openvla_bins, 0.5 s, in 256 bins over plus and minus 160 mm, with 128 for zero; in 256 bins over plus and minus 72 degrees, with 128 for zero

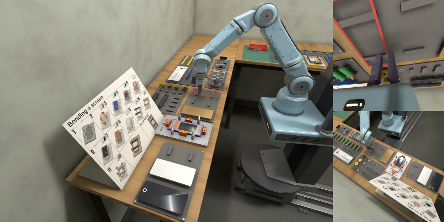R 191 -116 1111, 3 79 61, -35 58 -74, 13. Base. Camera 619, -3 -80 -60

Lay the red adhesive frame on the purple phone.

127 141 138 127 127 127 47 128 128 128
